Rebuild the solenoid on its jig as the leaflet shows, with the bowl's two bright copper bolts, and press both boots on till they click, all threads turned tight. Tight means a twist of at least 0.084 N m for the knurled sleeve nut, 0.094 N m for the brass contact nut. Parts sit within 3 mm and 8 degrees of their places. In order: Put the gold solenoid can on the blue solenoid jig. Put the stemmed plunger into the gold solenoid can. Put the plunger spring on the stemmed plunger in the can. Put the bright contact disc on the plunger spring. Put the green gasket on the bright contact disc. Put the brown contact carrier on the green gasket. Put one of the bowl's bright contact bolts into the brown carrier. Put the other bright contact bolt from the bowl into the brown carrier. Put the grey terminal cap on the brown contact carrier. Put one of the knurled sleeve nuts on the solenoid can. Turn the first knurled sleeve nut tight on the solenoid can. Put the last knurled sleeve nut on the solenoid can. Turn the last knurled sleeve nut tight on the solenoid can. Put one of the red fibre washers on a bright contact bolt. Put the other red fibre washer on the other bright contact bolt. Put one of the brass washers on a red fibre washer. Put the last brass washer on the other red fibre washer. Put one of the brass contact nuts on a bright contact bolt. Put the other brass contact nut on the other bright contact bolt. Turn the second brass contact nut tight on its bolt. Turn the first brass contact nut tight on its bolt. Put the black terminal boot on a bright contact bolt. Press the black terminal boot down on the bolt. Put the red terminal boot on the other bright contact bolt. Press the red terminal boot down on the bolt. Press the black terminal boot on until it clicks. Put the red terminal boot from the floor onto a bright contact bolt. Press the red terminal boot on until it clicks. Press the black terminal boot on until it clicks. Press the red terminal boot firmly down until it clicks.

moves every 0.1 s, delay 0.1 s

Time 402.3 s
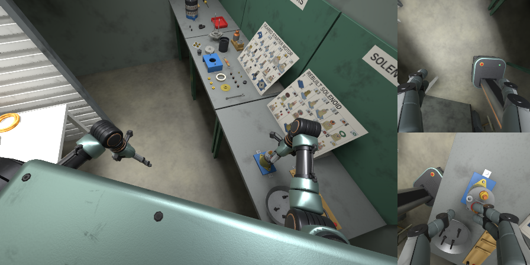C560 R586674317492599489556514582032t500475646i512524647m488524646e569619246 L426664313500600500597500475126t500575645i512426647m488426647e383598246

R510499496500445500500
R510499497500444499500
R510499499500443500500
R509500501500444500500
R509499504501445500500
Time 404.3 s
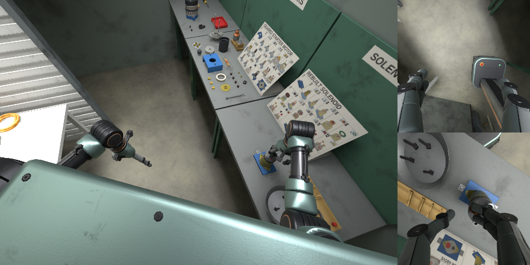C560 R593676318510599491431513572030t500475646i512521646m488524646e567619246 L426664313500600500597500475126t500575645i512426647m488426647e383598247

R491502493499557501500
R490502496499557500500i500506502m500498501
R491502498499553500500i500507502m500496501
R494498497499533501500m500495500
R498494497499514501500i500505501
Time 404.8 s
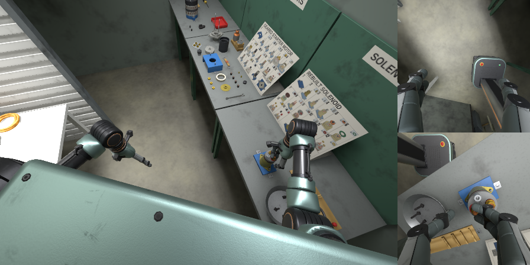C560 R588675316497599487524513596033t500475646i512524647m488526648e569619246 L426664313500600500597500475126t500575645i512426647m488426647e383598246

R499495497m500495499
Ri500500499
Ri500498499m500499499
Ri500497499m500501499
R501499500500496500500
R505498500500477500500m500502500
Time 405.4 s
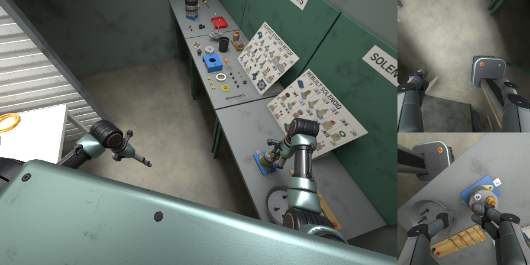C560 R587674316496599487526514595031t500475646i512525647m488522646e569619247 L426664313500600500597500475126t500575645i512426647m488426647e383598246

R508497499500457500500
R510497500500448500500
R509498502500446500500
R507498505499445499500
R505498507497447498500
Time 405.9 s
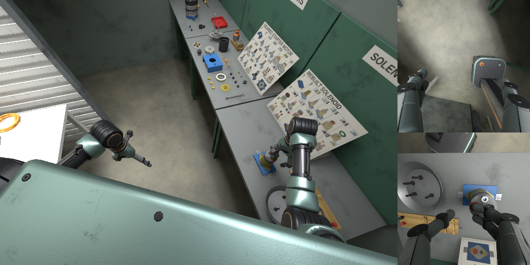C560 R592673317507599488446514583031t500475646i512524646m488523646e567619247 L426664313500600500597500475126t500575645i512426647m488426647e383598246

R502497508496447498500
R499497507497447497500
R497497505498447497500
R495497504498446496500
R495497502499447496500
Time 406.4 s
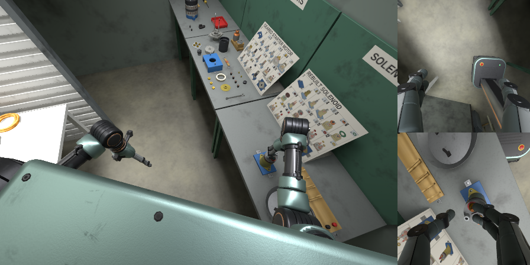C560 R592672321521598497402521499031t500475646i512524646m488523646e560620245 L426664313500600500597500475126t500575645i512426647m488426647e383598246

R495497500500450496500
R498498499500470497500
R500499499500489499500
hold
hold
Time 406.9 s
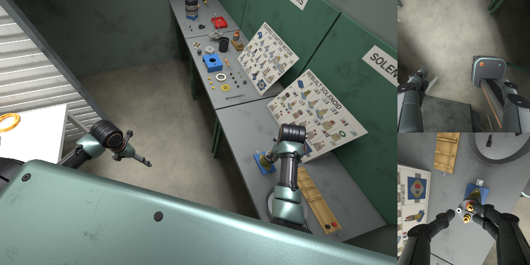C559 R590671322523597510420525445031t500475646i512524646m488523646e557622240 L426664313500600500597500475126t500575645i512426647m488426647e383598247

hold
hold
hold
R506500499500516500500
R511500501500529500500
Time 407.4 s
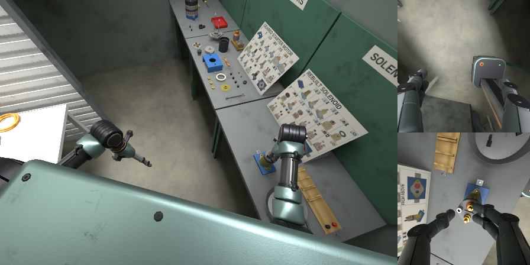C559 R591671322524597508415525454031t500475646i512524646m488523646e558621241 L426664313500600500597500475126t500575645i512426647m488426647e383598247

R509501502500521500500
R505503500
R503505499
R503505499
R501506499
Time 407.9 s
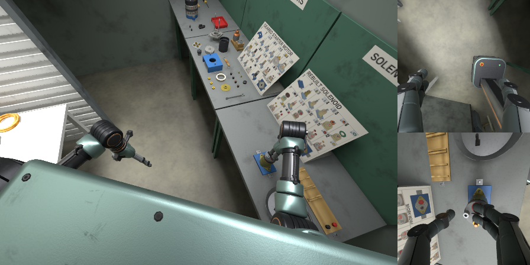C560 R594673323525597503408525470031t500475646i512524646m488523646e560620244 L426664313500600500597500475126t500575645i512426647m488426647e383598246

R499507499
R498508498
R498508497
R499507497
R500507498m500506502
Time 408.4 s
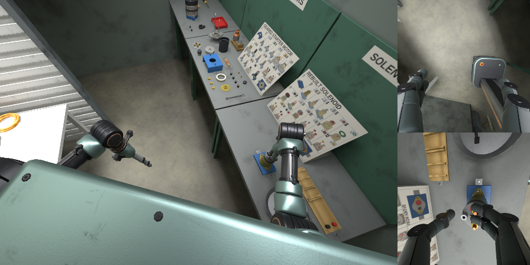C559 R594675323525597503408525470028t500475646i512521645m488519645e560620244 L427665313500600500597500475126t500575645i512426647m488426647e384598247

Ri500504503
Rm500509503
R501506498500502500500i500505503
R501506496500514500500i500506503m500510504
R501507494499528500500i500507503m500511504
R501507493499534500500i500508503m500512504
